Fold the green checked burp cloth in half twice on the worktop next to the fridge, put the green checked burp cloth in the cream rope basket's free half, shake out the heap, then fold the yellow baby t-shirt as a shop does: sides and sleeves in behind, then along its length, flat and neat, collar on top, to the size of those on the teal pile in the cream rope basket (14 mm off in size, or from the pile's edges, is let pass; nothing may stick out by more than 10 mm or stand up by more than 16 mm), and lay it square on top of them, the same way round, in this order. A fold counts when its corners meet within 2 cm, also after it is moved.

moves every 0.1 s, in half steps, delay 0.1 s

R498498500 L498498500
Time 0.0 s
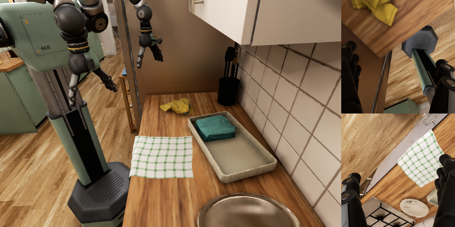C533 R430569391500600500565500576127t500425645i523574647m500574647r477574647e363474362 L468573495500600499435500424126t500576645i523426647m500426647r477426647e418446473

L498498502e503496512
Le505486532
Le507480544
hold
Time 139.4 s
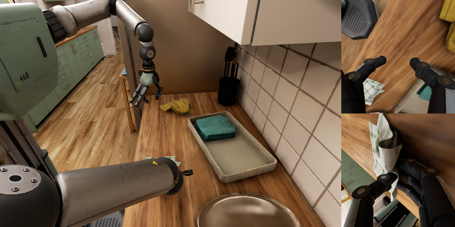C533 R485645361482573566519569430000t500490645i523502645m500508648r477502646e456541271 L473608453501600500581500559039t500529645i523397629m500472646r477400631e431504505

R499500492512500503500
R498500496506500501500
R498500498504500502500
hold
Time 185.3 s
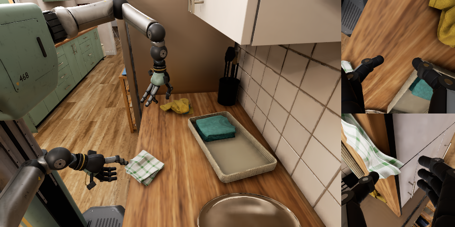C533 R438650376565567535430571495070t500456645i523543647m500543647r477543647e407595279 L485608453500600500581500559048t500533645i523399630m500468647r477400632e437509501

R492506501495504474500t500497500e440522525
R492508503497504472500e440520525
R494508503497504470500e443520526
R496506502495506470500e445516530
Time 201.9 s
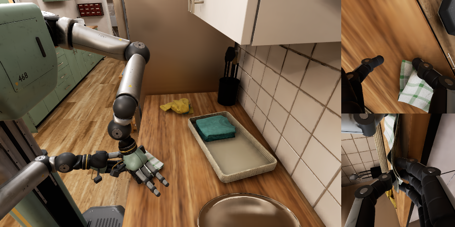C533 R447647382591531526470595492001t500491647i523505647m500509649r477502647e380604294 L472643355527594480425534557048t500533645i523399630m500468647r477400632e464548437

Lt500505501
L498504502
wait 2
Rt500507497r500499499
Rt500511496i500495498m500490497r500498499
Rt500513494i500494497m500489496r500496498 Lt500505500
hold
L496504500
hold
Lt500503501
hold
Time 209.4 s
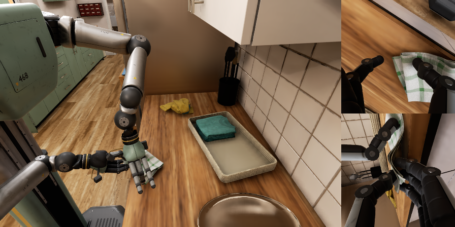C533 R447647383591531526470595492001t500491647i523504647m500510649r477502646e380604295 L467642361515594470458534584048t500534645i523399630m500468647r477400632e464544451

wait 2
L500502498
hold
L500502496
L502500496
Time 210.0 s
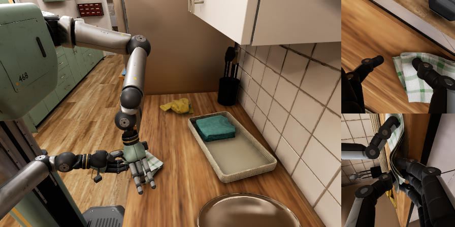C533 R447647383591531526470595492001t500491647i523505647m500510649r477502646e380604295 L467642361515594470458534584047t500533645i523399630m500468647r477400632e464544450

L502500496
L502502496
L502500496
L502500496t500501500
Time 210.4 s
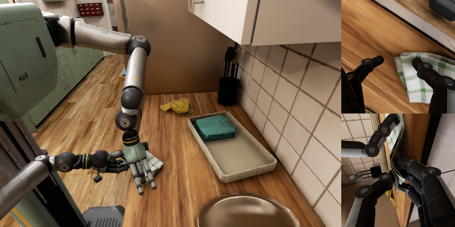C533 R447647383591531526470595492001t500491647i523505647m500510649r477502646e380604295 L468642360515594470458534584047t500533645i523399630m500468647r477400632e464544450

L501500494
L501500494
L502500496
L502500498
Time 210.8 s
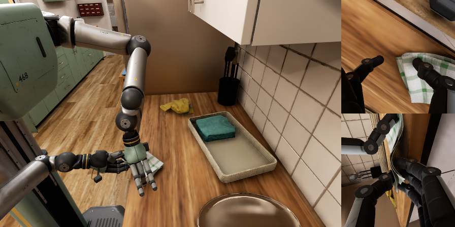C533 R447647383591531526470595492001t500491647i523505647m500510649r477502646e380604295 L469642359515594470458534584048t500534645i523399630m500468647r477400632e464544449

L502502498
hold
L500500500t500499501
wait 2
Lt500499500
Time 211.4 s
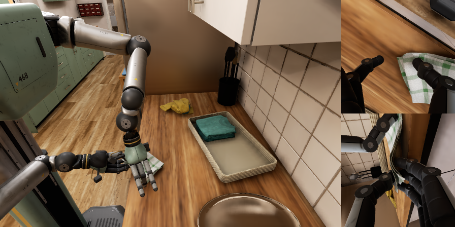C533 R447647383591531526470595492001t500491647i523505647m500510649r477502646e380604295 L469642359515594470458534584048t500534645i523399630m500468647r477400632e464544448

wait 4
L500502498
L500502496
L502500496
L502500496
L502502496498500500500
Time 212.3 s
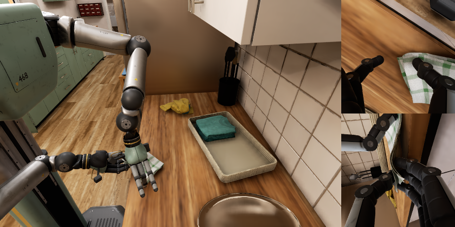C533 R447647383591531526470595492001t500491647i523505647m500510649r477502646e380604295 L469642358515594470458534585048t500534645i523399630m500468647r477400632e464544448

L502500496
L502500496
L502500496t500498500
L500500496
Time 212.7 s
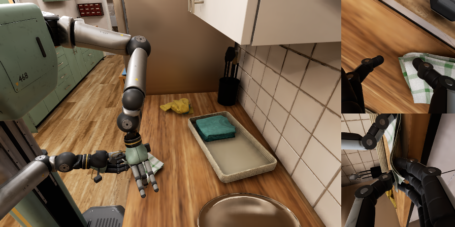C533 R447647383591531526470595492001t500491647i523505647m500510649r477502646e380604295 L470642358515594470458534584049t500534645i523399630m500468647r477400632e464544447

hold
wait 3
Rt500504498i500499499m500494497r500502500
R496496500500498500500t500497499i500506500m500501498r500509501 Lt500498500
R496494500498496500500t500488499i500514500m500509498r500517501 L500502498t500498499
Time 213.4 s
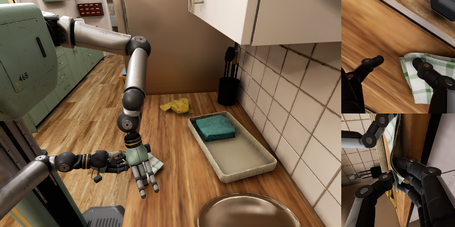C533 R447647383591531526470595492002t500491647i523505647m500510649r477502646e380604295 L470642357515594470458534584048t500534645i523399630m500468647r477400632e464544447

R498492500498494500500t500485499i500516500m500512498r500519500
R500492500498492502500t500487499m500512499 L498500500
R498492502498492502500 L498500500
R498490504500490502500m500503500
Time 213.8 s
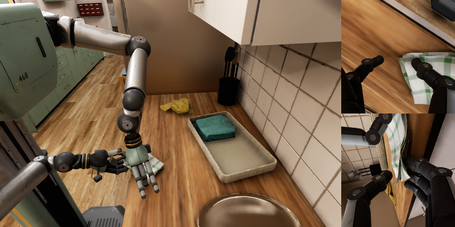C533 R447645383590532530469595490023t500479646i523520647m500519647r477519647e381604292 L470642357515594469458534584046t500532644i523399630m500468647r477400632e464545447

R498490502500490502500 L498502500
R498492504498490502500 Lt500501501
R496496504498490500500
R497498506 Lt500502501
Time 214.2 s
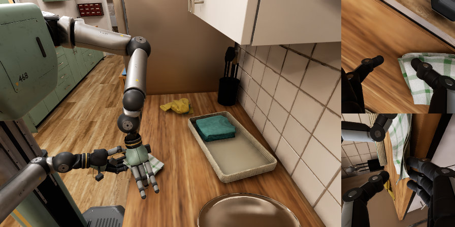C533 R447644384587534536469594487030t500476645i523522647m500522647r477522646e384602288 L470643357515594469458534584045t500531644i523399630m500468647r477400632e464545447

R497498508500498500500 Lt500503501
R497498512 L498502500
R497500512 Lt500503501
R496500515 Lt500504501
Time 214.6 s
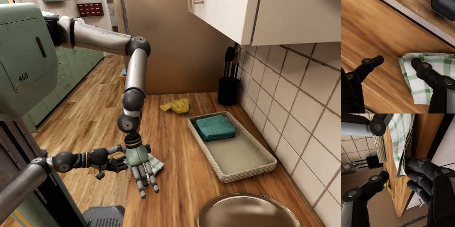C533 R446643386586534538469594486030t500475645i523522647m500522647r477522647e384602287 L470643357515594470458534584046t500531644i523399630m500468647r477400632e464545447

R496500515
R496498515e505504513
R494498517e512504515 Lt500505502
R496498515e509504513 L498504500
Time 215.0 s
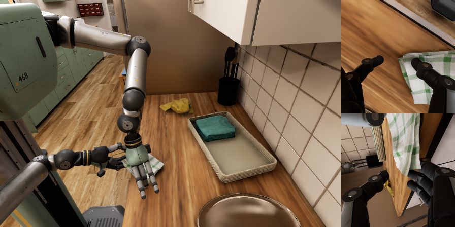C533 R446644389586534538469594486030t500475645i523522647m500522647r477522647e384603290 L470643357515594470458534584046t500532645i523399630m500468647r477400632e464545447

R497500510e507502511 Lt500505501
R497500508e507502507 L498504500
L498504500t500505501
R498498502 Lt500506501
